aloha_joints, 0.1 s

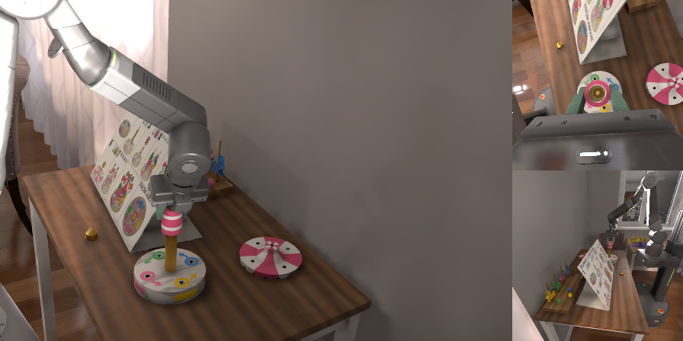R joints 12 29 96 37 55 78, 489 -29 985, 18 47 -86, 93 -36 0, 43. Torso joints 478. Base. Camera -57 -792 1570, 64 62 -45, 73 -68 10
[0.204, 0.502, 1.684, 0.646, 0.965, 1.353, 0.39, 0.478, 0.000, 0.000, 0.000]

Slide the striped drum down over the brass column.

[0.205, 0.512, 1.687, 0.651, 0.955, 1.342, 0.30, 0.478, 0.000, 0.000, 0.000]
